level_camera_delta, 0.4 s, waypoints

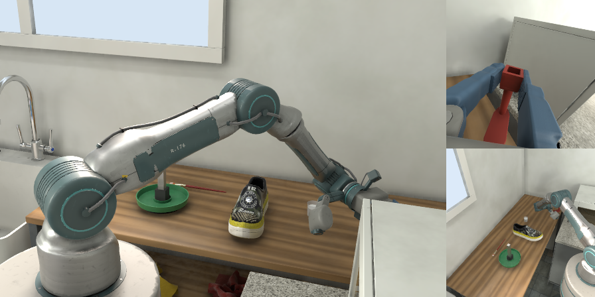R 427 537 915, 49 8 -87, -87 -2 -49, 31. Base. Camera 692, 1 36 93, 100 -3 0

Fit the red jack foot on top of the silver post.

R486494497500501500469
